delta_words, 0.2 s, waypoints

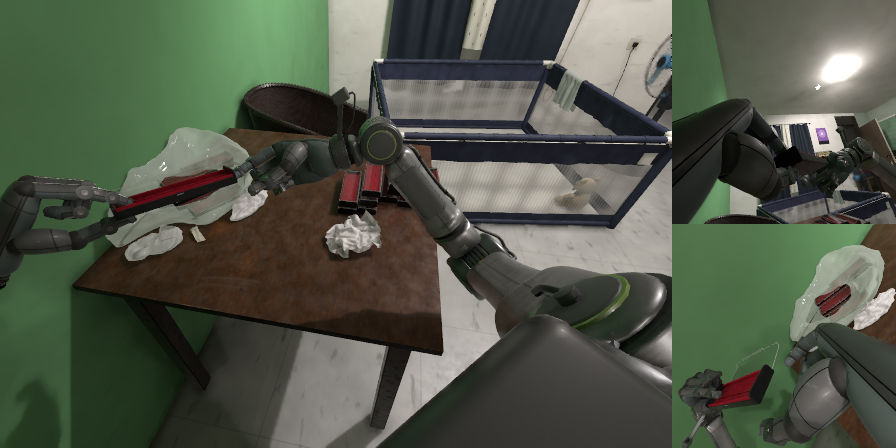R -158 312 456, -75 17 -64, -59 28 76, 56, tips 18 5 148, 18 107 149, 7 52 88, -12 48 78, -25 47 71. L -309 284 351, 80 29 53, -4 90 -43, 0, tips 19 -40 148, 21 -62 148, 7 -54 74, -12 -51 66, -26 -50 61. Camera 1382, 0 67 74, 100 0 0

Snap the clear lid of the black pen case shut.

R left 22 up 6 near 15 tipaway 2 ccw 1 tipright 2 close 8t500505500i500494500m500500500l500500500 L right 0 tipaway 0 open 1t505466485i503523489m500500501r500500500l501500500
